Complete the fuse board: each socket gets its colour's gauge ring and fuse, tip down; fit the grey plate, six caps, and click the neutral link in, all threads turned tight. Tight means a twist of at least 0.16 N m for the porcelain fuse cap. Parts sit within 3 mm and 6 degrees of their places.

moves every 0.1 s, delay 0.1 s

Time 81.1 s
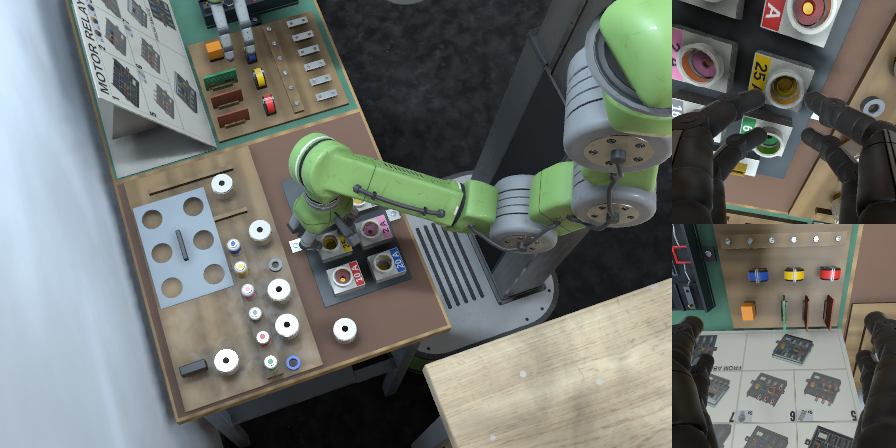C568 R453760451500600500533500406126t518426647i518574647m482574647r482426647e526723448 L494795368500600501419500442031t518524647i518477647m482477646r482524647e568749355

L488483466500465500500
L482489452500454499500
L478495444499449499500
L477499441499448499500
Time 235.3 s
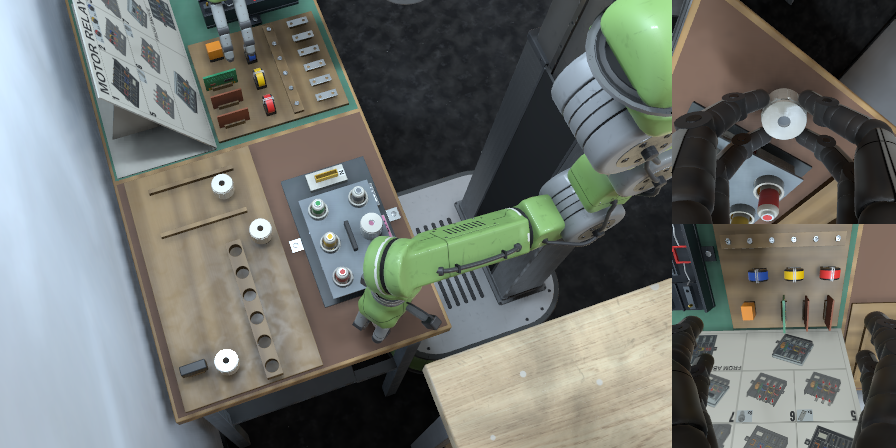C568 R453760451500600500533500406126t518426647i518574647m482574647r482426647e526723448 L519802332500600500441500420020t519518646i518482646m482484646r482517646e590750360

Lr500489496
Li500511496m500511496
hold
hold
L501492500
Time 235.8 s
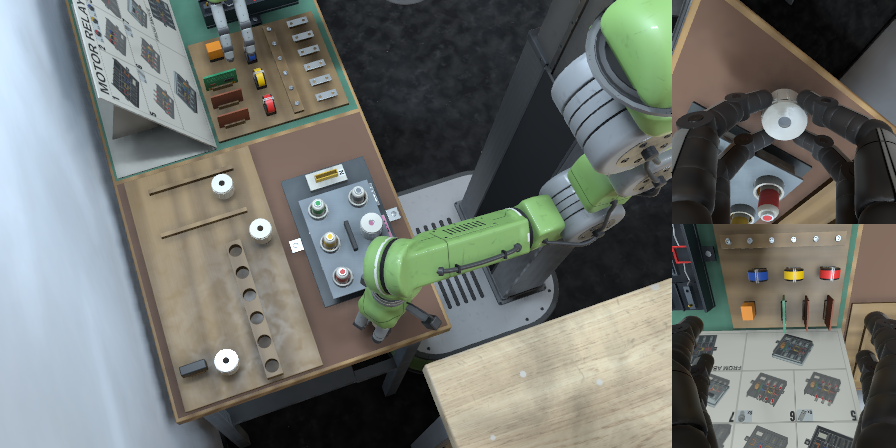C568 R453760451500600500533500406126t518426647i518574647m482574647r482426647e526723448 L519802332500600500441500420018t519517646i518483646m482484646r482516646e590750360

L501483500
L501468500
L501458502500498500500
L500459507500489500500t499492497m500512496r500489496
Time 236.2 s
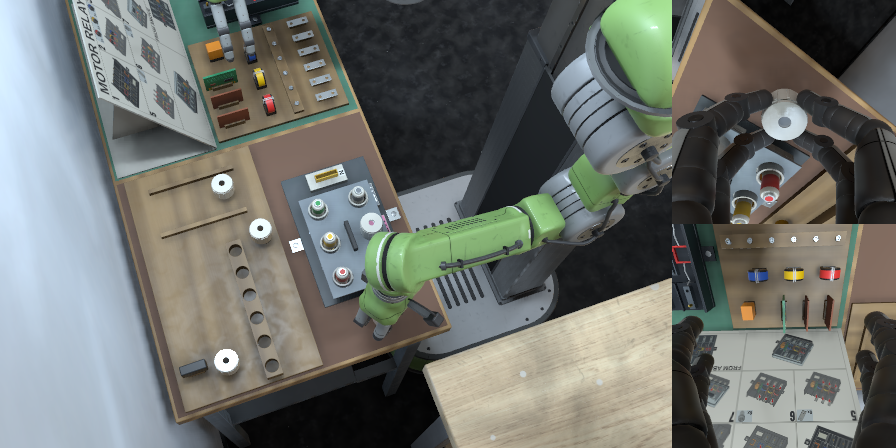C568 R453760451500600500533500406126t518426647i518574647m482574647r482426647e526723448 L519792331499600500441499419018t519517646i518483646m482485646r482516646e589748359

L498469514501478500500t499490497i500513495m500514495r500487495
L496481524501465499500t499489496i500515494m500516494r500485494
L494490534501455499500t499488495i500516493m500517493r500484493
L493495539500451500500
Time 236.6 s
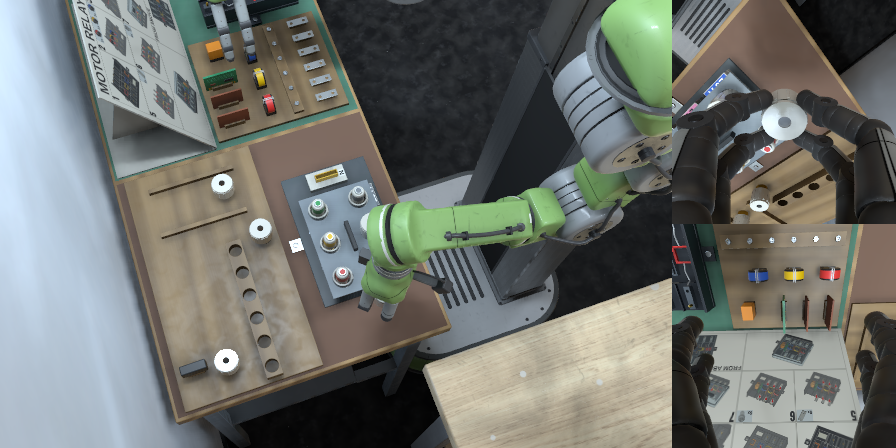C568 R453760451500600500533500406126t518426647i518574647m482574647r482426647e526723448 L518781339500600500477500403018t519517646i518483646m482485646r482515645e588746357

L493498540500451500500
L494500541501451500500
L494500541501450500500
L494500540501450500500
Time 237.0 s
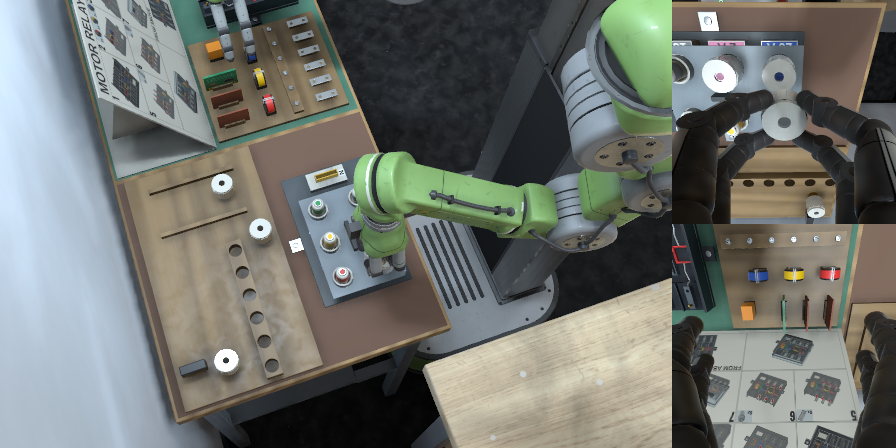C568 R453760451500600500533500406126t518426647i518574647m482574647r482426647e526723448 L515780357500600499547499412017t519517646i518483645m482485646r482515645e586746353

L494499540501450501500
L493500540501450501500
L493502540501451501500
L494504538501453501500
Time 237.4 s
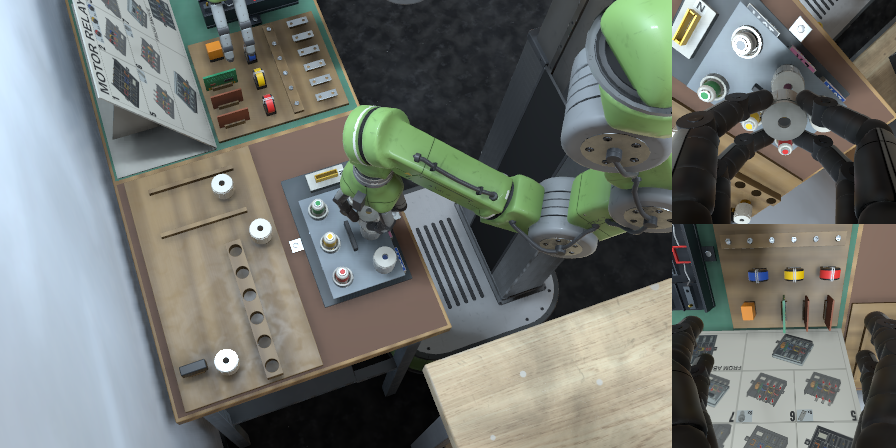C568 R453760451500600500533500406126t518426647i518574647m482574647r482426647e526723448 L512781374500600499594499467017t519517646i518483645m482485646r482515645e579746353

L495507533501458501500
L497510523501469500500
L499510512502481500500
L500506504501491500500
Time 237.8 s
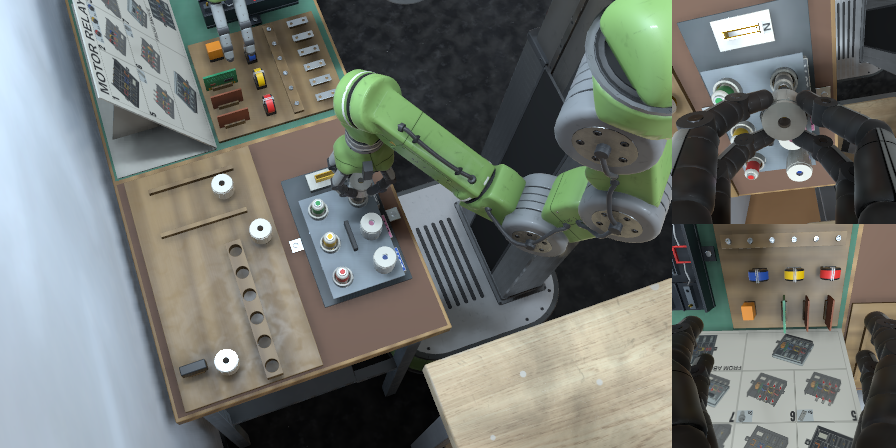C568 R453760451500600500533500406126t518426647i518574647m482574647r482426647e526723448 L510784386500600499598500520017t519517646i518483645m482485646r482515645e574750355

L501502500t499491496i500513495m500514495r500488495
L502500500501500501500t499493497i500510496m500511496r500491497
Le506483497
Le505482498
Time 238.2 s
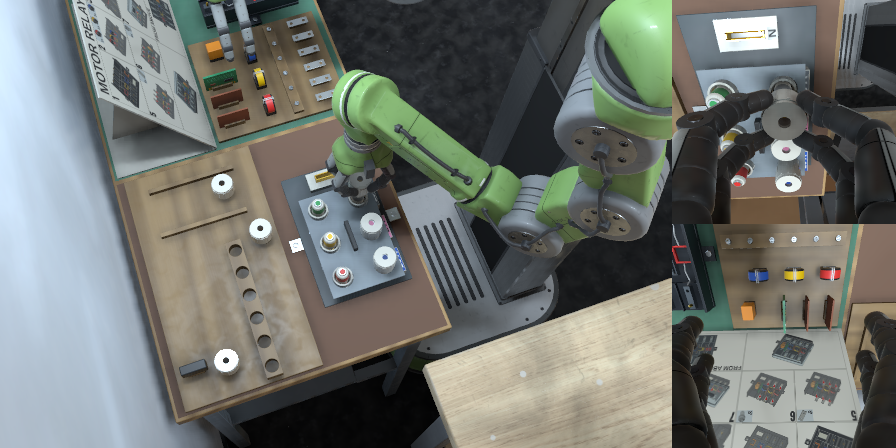C568 R453760451500600500533500406126t518426647i518574647m482574647r482426647e526723448 L510785386500600500597500524018t519517646i518483645m482485646r482516645e574751354

hold
hold
L500506498
L500513497
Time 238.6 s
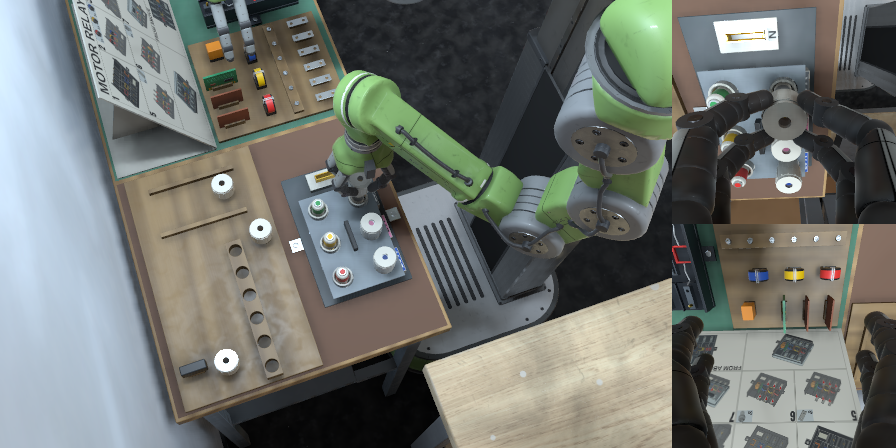C568 R453760451500600500533500406126t518426647i518574647m482574647r482426647e526723448 L510786386500600500597500524018t519518646i518483645m482485646r482516646e575751354

L501516497
L501516499499500500500t500492497i500510497m500510496
L501512500
L501507500t500491497i500511496m500511496r500489496
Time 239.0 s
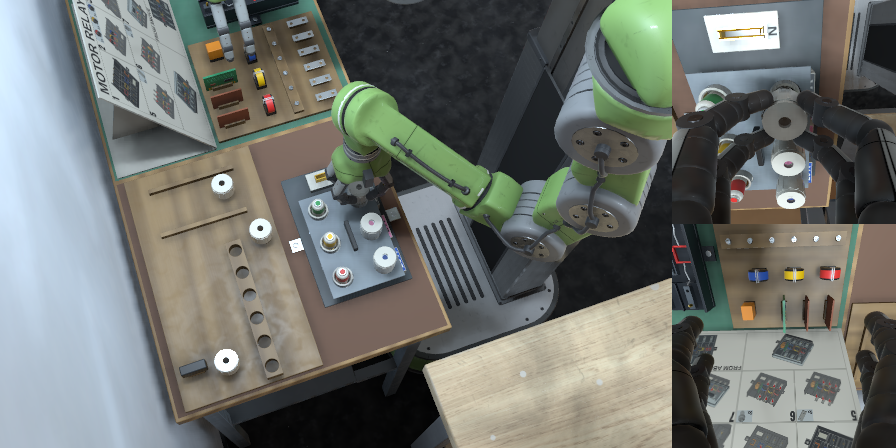C568 R453760451500600500533500406126t518426647i518574647m482574647r482426647e526723448 L509793386500600499597500524018t519517646i518483646m482485646r482516646e575753354

L502503499t499492497i500510496m500510496r500490496
Lt499490496i500512495m500511496r500488495
Lt499489496i500514495m500514495r500486495
Lt499488496i500516494m500516494r500485494
L501502499500502500500
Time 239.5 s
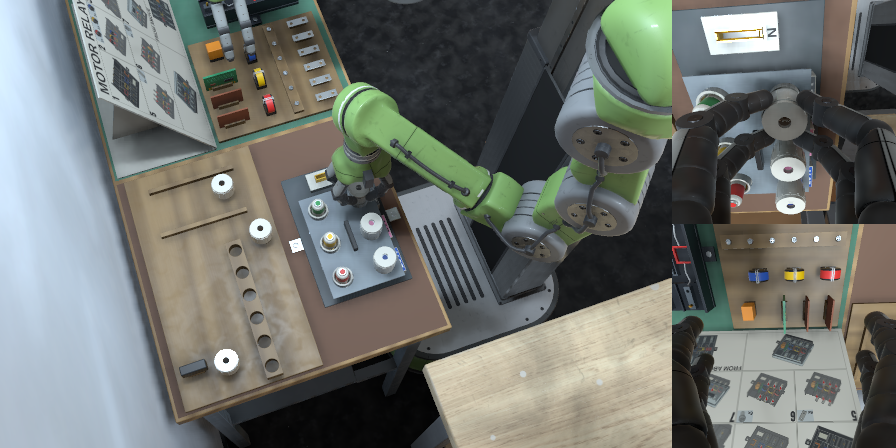C568 R453760451500600500533500406126t518426647i518574647m482574647r482426647e526723448 L509793386500600500597500524018t519517645i518483645m482485645r482515645e576753354

L501502499500514500500
L502501498500528499500m500515494
L501502498500543499500
L501502499500552500500
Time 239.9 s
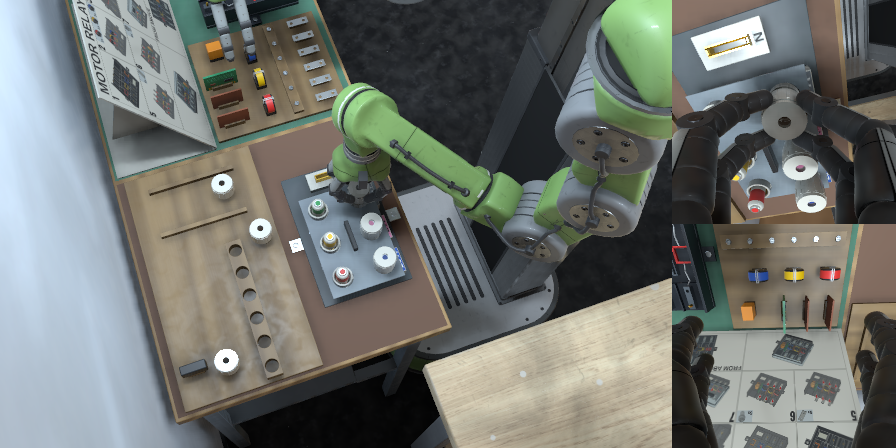C568 R453760451500600500533500406126t518426647i518574647m482574647r482426647e526723448 L509794386500600500599500487017t519517646i518483645m482486645r482515645e576753354

L502502498500557500500
L502502498500558500500
L502502498500558500500
L502502498499558500500
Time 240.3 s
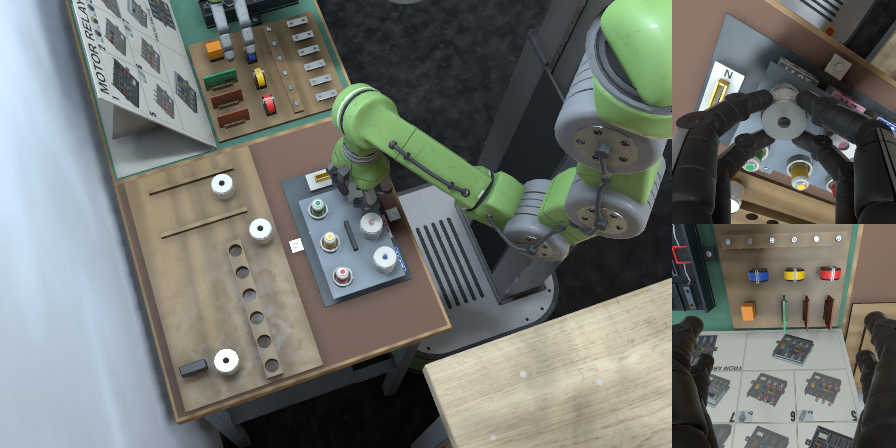C568 R453760451500600500533500406126t518426647i518574647m482574647r482426647e526723448 L509794386500600500557500418017t519516646i518483645m482485645r482515645e576751353

L502502498499558500500
L502502498499558500500
L502502498500558499500
L502502497500558499500
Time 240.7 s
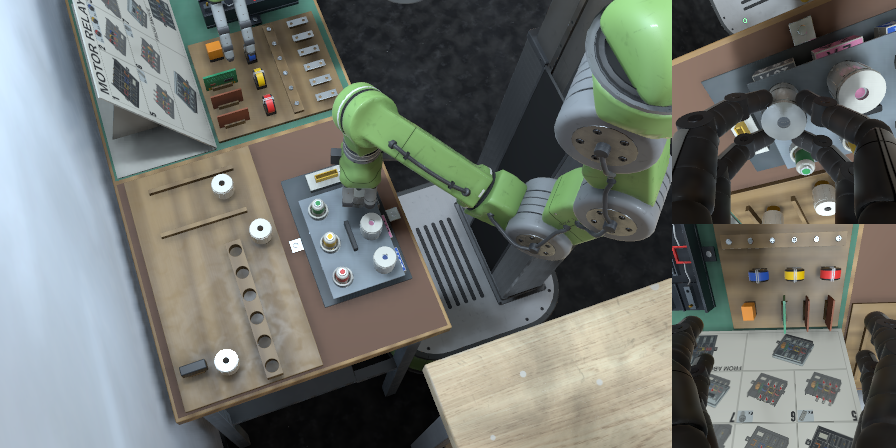C568 R453760451500600500533500406126t518426647i518574647m482574647r482426647e526723448 L509794386500600500476500403017t519516646i518483645m482485645r482514645e577750353

L502502497500558500500
L502502497499558500500
L502502497499558500500t499489495i501517493m501516494r501486494
L502502497500557500500
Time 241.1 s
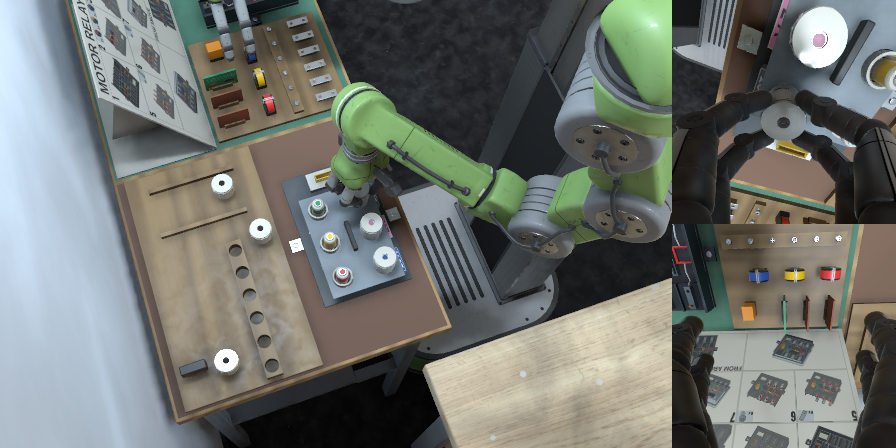C568 R453760451500600500533500406126t518426647i518574647m482574647r482426647e526723448 L509794386500600500411500454017t519516646i518483646m482485645r482514645e577747353

L502502497500558500500
L502502497500558500500
L501502497500558500500
L501502497500558500500
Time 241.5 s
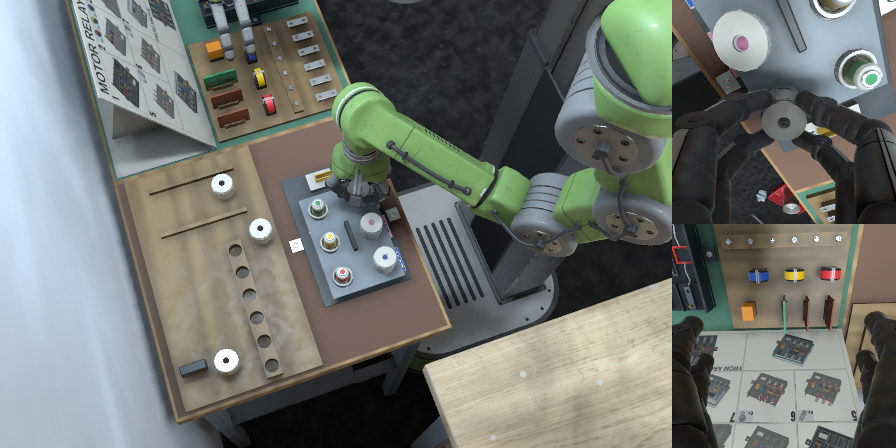C568 R453760451500600500533500406126t518426647i518574647m482574647r482426647e526723448 L510794386501600500407500536017t519516645i518483645m482485645r482514645e577745353

L501502497500557501500
L501502497500557501500
L501502497499558500500
L500502497499558500500
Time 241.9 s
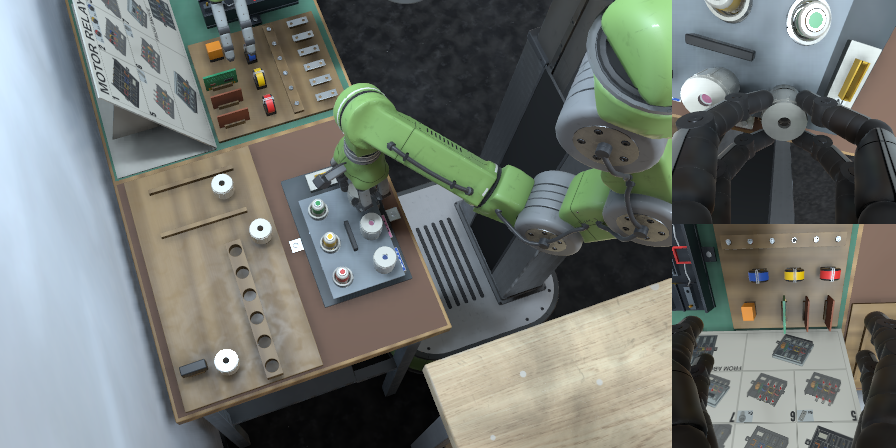C568 R453760451499600500533500406126t518426647i518574647m482574647r482426647e526723448 L510794386500600500464500593017t519517645i518484645m482485645r482515645e578742353

L500502497500558500500
L500502498500557500500t499491497i501512496m501511496r501489496
L500502498500549500500t500497499i500504499m500504499r500496499
L500502498500538500500t500501500i500499500m500499500r500501500
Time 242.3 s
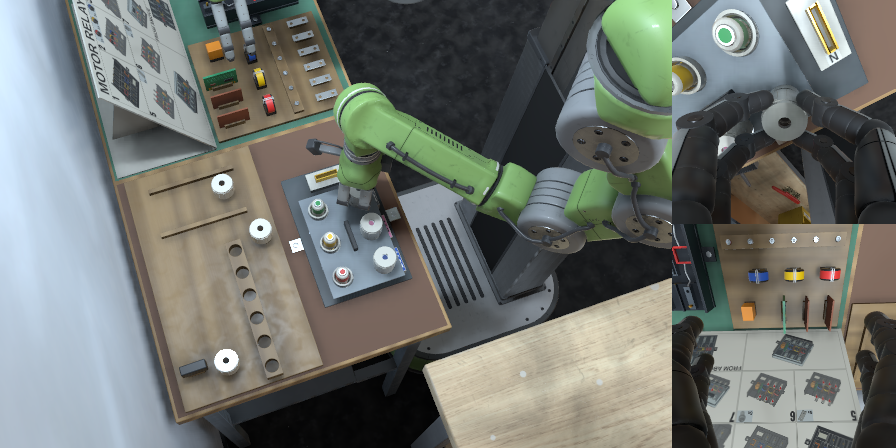C568 R453760451499600500533500406126t518426647i518574647m482574647r482426647e526723448 L510794386500600500542500591018t519517646i518483645m482485645r482516645e578740352

L501502498500521500500t500501500i500499500m500499500r500501500
L501502499500508500500t500501500i500498500m500498500r500501500
Lt500502500i500498500m500497500r500501500
Lt500503500i500497500m500497500r500502500
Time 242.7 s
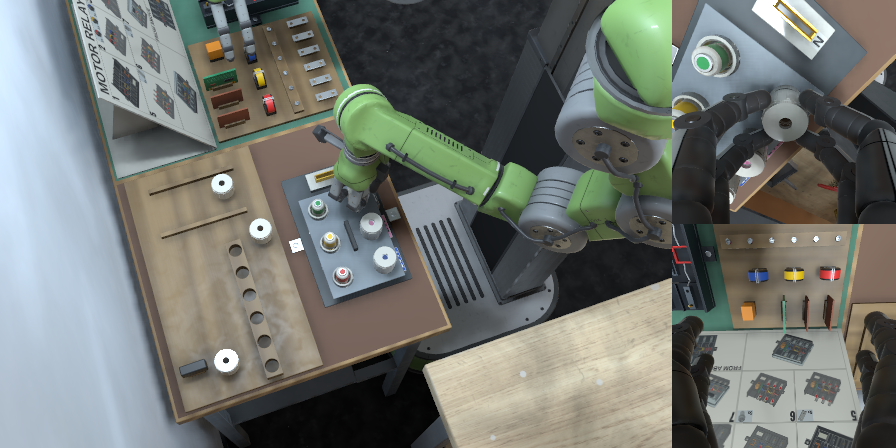C568 R453760451500600500533500406126t518426647i518574647m482574647r482426647e526723448 L510795386500600500558500581022t519519646i518481645m482483646r482518646e579739352

L501500499m500497500
L501499499500498500500
L501499500500486500500m500499500
L501499500500472500500
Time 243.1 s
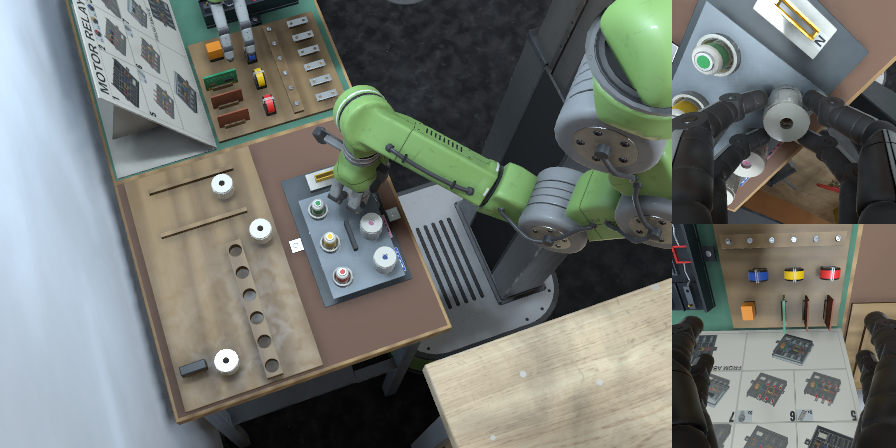C568 R453760451500600500533500406126t518426647i518574647m482574647r482426647e526723448 L510795386500600500551500586027t519522646i518479646m482480646r482520646e579739352

L501498500500458500500i500501500
L501498501499448500500
L500498501499443501500
L501499500500443501500t500499500
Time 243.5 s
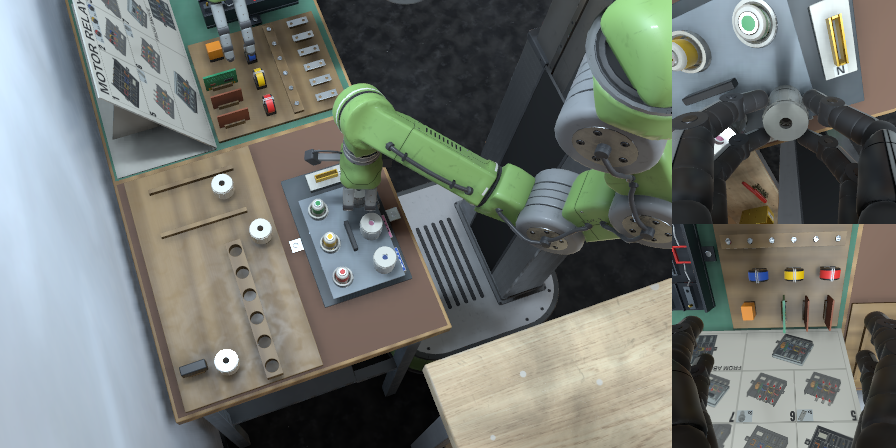C568 R453760451500600500533500406126t518426647i518574647m482574647r482426647e526723448 L510794386500600499482501598026t519522646i518480645m482480646r482520646e578742353

L501499500500443500500
L501499500500443500500r500499499
L500499500500443501500
L501500500500443500500
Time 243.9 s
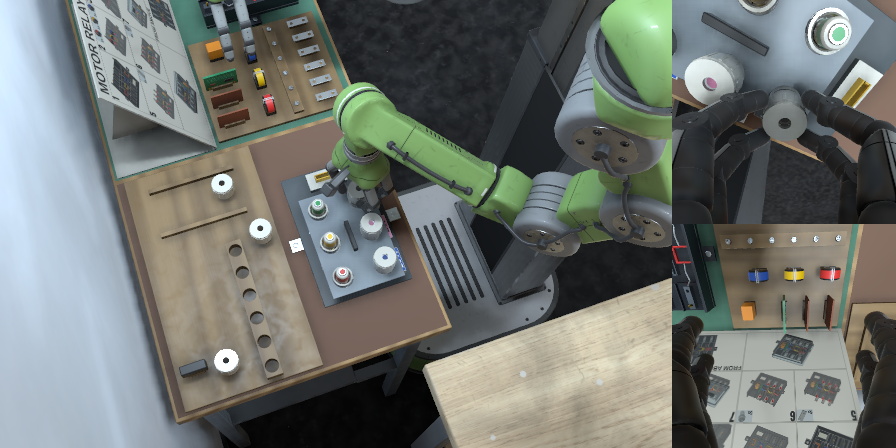C568 R453760451500600500533500406126t518426647i518574647m482574647r482426647e526723448 L510794386500600500415500552025t519521646i518480645m482480646r482519645e578745353

L501500500500443500500
L501499500500443500500
L501499500500443500500
L501500500500443500500
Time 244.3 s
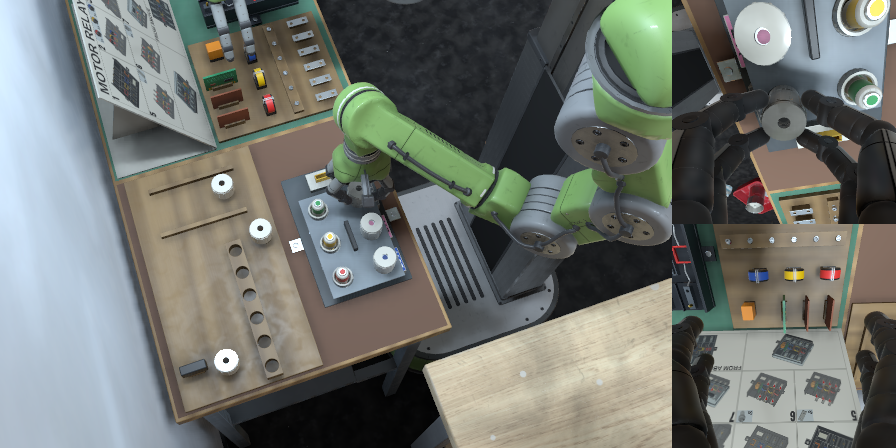C568 R453760451500600500533500406126t518426647i518574647m482574647r482426647e526723448 L510794386500600500404500470025t519521646i518480645m482480646r482519645e577747353

L501500500500443500500m500501500
L501500500500443500500r500500501
L501499500500443500500
L501500500500443500500i500499500m500498500r500502501
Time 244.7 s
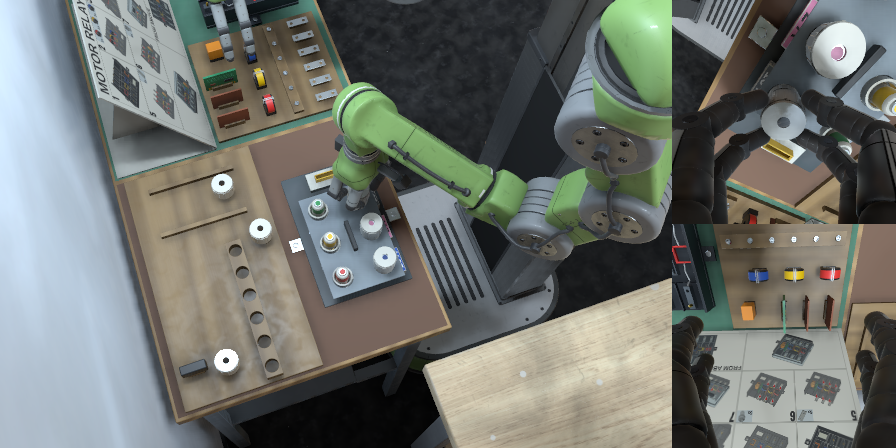C568 R453760451500600500533500406126t518426647i518574647m482574647r482426647e526723448 L509794386500600500459500409025t519521646i518480645m482480646r482520646e577750353

L501500499500443500500
L501499500500443500500t499501500i500498500m500497500r500502500
L501500500500443500500t499502501i500498501m500498501r500502501
L501500500500443500500i500498501m500498501r500502501
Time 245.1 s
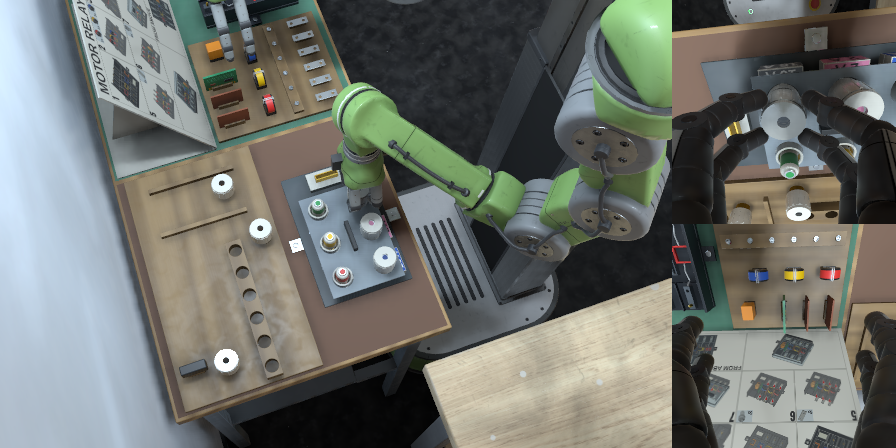C568 R453760451500600500533500406126t518426647i518574647m482574647r482426647e526723448 L509794386500600500541500409027t519522646i518478646m482478646r482521646e576752354

L501499499500443500500
L502499499500443500500t500498500i500502500m500502500r500498500
L501500500500443501500t500495500i500504500m500505500r500495500
L501500500500445500500t500495500i500505500r500495500
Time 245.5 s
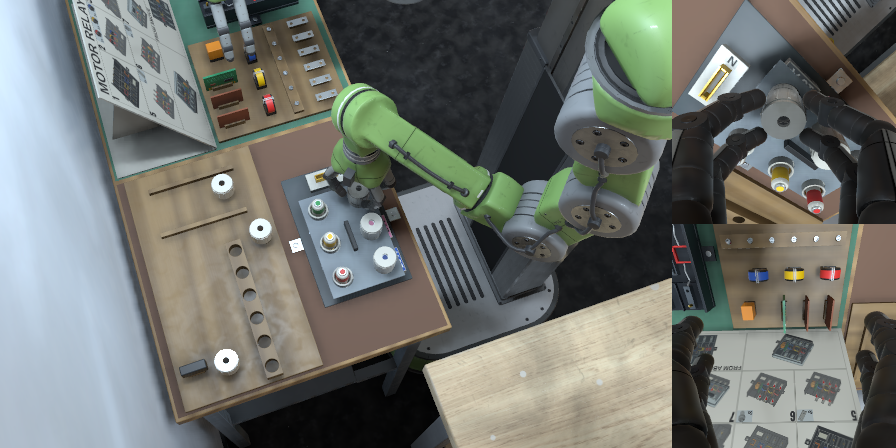C568 R453760451500600500533500406126t518426647i518574647m482574647r482426647e526723448 L510794386500600500596500470026t518521647i518479646m482479646r482521647e576753354

L501499500500452500500t500496500i500504500m500505500r500496500
L501499500500463500500t500498499i500503499m500503499r500497499
L501500500500479500500t500493497i500509496m500509496r500490496
Lt500488495i500516493m500516493r500484493
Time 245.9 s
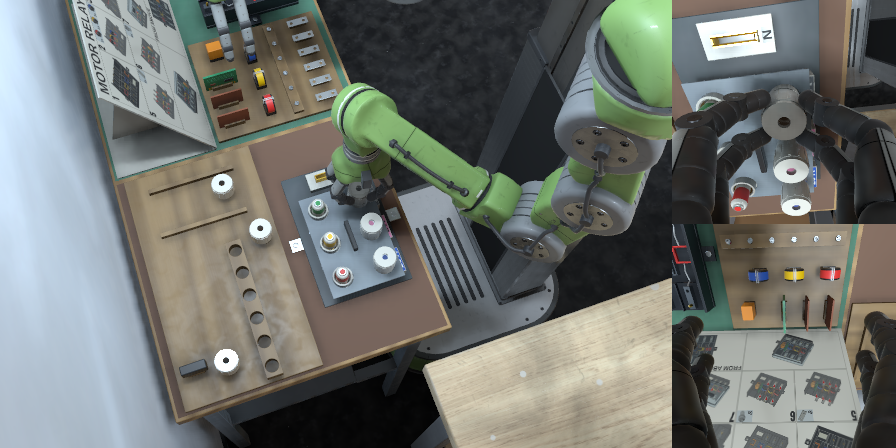C568 R453760451500600500533500406126t518426647i518574647m482574647r482426647e526723448 L510794386501600500597500524020t519518646i518482646m482482646r482517646e576754354

Lt500491497i500512496m500512496r500488496
Lr500489496
L501499500500502501500i500510497
L501499500500514501500
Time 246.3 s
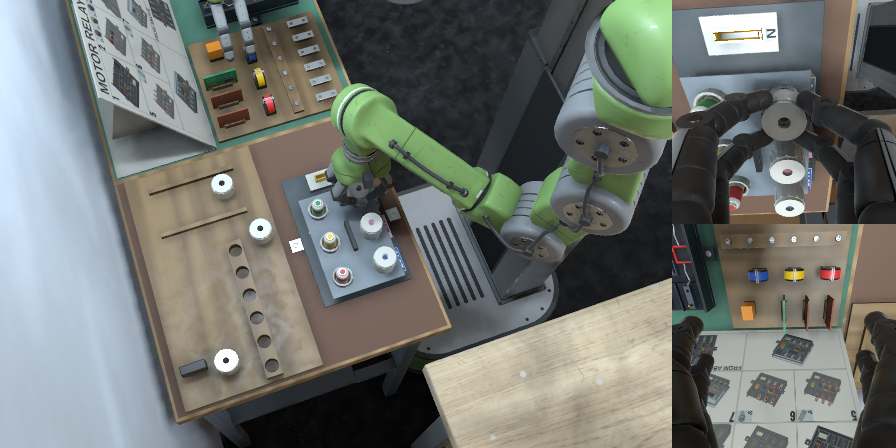C568 R453760451500600500533500406126t518426647i518574647m482574647r482426647e526723448 L509794386500600500597500524018t519517646i518483645m482484646r482516646e576754354

L501499500500529500500
L501499500500543500500
L501499500500552500500t499492497i500512496m500511496r500488496
L501499500500556500500t499490496i500514495m500513495r500486495
